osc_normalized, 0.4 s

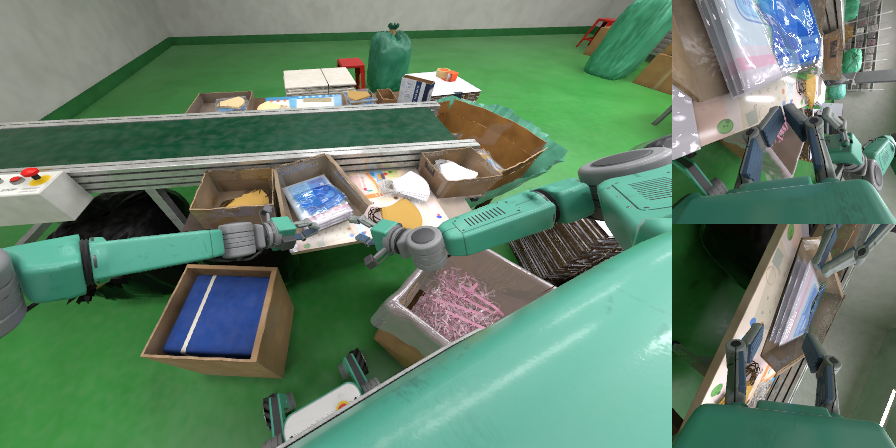R 452 -261 729, 83 29 -48, 45 16 88, 50. L 509 -150 725, 15 -88 -45, 8 -44 89, 3. Base. Head -25 50. Camera 113 -36 1233, 58 -27 -77, -42 -91 0

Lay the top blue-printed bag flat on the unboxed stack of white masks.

[0.066, 0.155, -0.034, -0.013, -0.011, -0.403, 0.14, 0.000, 0.000, 0.000, 0.000, 0.000, 0.000, 1.00, 0.000, 0.000, 0.000, 0.000, 0.000]
